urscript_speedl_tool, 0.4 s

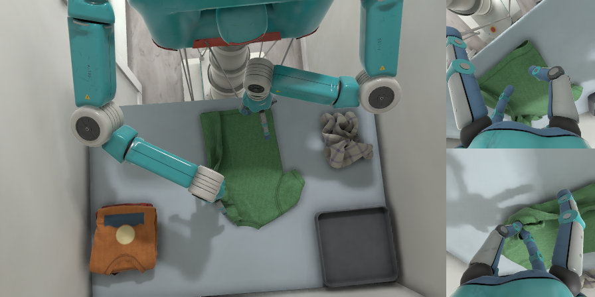R -32 1065 19, 3 100 -4, 87 -1 49, 0, tips 0 -6 124, 75 0 122, 0 7 125, -75 0 122. L 104 1063 258, 8 98 -16, 96 -3 28, 38, tips 0 26 123, 96 0 108, 0 -26 123, -96 0 108. Base. Camera 1932, 0 99 13, 100 0 0

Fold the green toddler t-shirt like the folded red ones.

speedl(in_tool([0.021, -0.045, 0.015, 0.01, 0.00, 0.12]), a=5) # right
rq_move(254) # right
set_thumb([0.000, 0.000, 0.000]) # right
set_index([0.000, 0.000, 0.000]) # right
set_middle([0.000, 0.000, 0.000]) # right
set_ring([0.000, 0.000, 0.000]) # right
speedl(in_tool([0.000, 0.000, 0.000, 0.00, 0.00, 0.00]), a=5) # left
rq_move(178) # left
set_thumb([0.000, 0.000, 0.000]) # left
set_index([0.000, 0.000, 0.000]) # left
set_middle([0.000, 0.000, 0.000]) # left
set_ring([0.000, 0.000, 0.000]) # left
set_base([0.000, 0.000, 0.000])
